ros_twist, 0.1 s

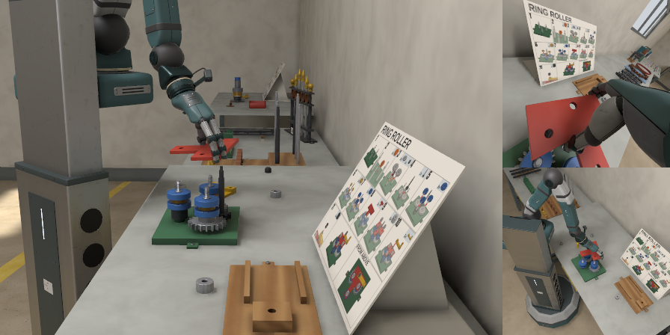R 44 -409 193, 23 -8 -97, -41 -91 -2, 96, tips 16 -4 124, 22 113 119, 2 118 119. Base. Camera -776 -1269 437, 72 65 -23, 67 -74 1

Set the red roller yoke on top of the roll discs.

twist: {linear: {x: 0.019, y: 0.023, z: -0.043}, angular: {x: 0.05, y: 0.25, z: 0.39}}
gripper: {position: 0.089}
thumb: {thumb_x: 0.000, thumb_y: 0.000, thumb_z: 0.000}
index: {index_x: 0.000, index_y: 0.000, index_z: 0.000}
middle: {middle_x: 0.000, middle_y: 0.000, middle_z: 0.000}
cmd_vel: {linear: {x: 0.000, y: 0.000}, angular: {z: 0.00}}
